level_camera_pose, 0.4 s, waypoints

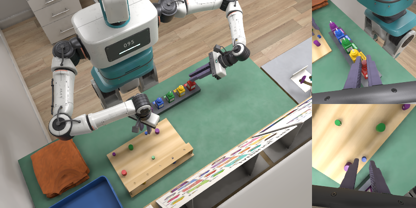R -82 1116 464, 0 100 1, -90 -1 45, 29. L 145 1053 709, -74 67 -3, -4 0 100, 14. Base. Camera 1178, -3 88 47, 100 3 0
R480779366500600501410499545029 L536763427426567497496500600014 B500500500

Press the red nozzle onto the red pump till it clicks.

R480780366500600500411500545029 L536764427426567497496500600000 B499500500
